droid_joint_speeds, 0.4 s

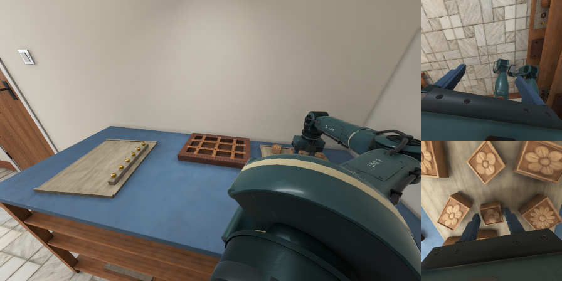R joints 92 125 -97 65 -89 84 6, 20 -762 44, 0 0 -100, -92 -40 0, 53. L joints 88 77 -72 137 101 -101 61, 300 280 148, 1 1 -100, 0 -100 -1, 110. Torso joints 296. Base. Head -57 30. Camera 78 -76 469, 47 -73 -50, -84 -54 0

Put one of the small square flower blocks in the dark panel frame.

[0.00, 0.00, 0.00, 0.00, 0.00, 0.00, 0.00, 0.70, 0.00, 0.00, 0.00, 0.00, 0.00, 0.00, 0.00, 0.00, 0.000, 0.000, 0.000, 0.000, 0.00, 0.00]
